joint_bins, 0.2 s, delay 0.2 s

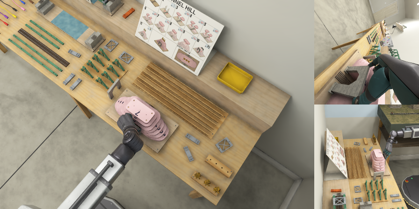R joints -4 85 64 42 -61 -111, 674 148 108, 50 1 -86, -3 100 0, 59, tips 16 -8 122, 16 99 120, 7 33 70, -7 29 64, -17 31 56. Torso joints 693. Base. Camera 463 -206 1386, 27 23 -93, 66 -75 0

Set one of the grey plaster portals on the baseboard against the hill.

128 127 128 128 129 128 119 128 128 128 128 128 128 128 128 128 128 128 128 128 128 128 128 128 128 128
